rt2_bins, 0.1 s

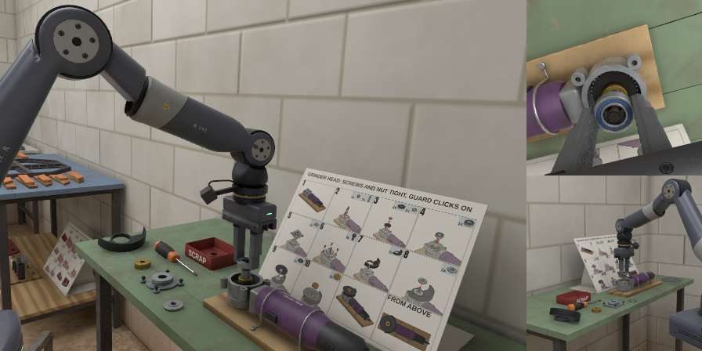R 572 100 108, 1 0 -100, -40 92 -1, 35. Camera 348 -617 411, 32 93 -17, 95 -32 6

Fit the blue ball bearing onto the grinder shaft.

0 128 128 127 128 128 128 255
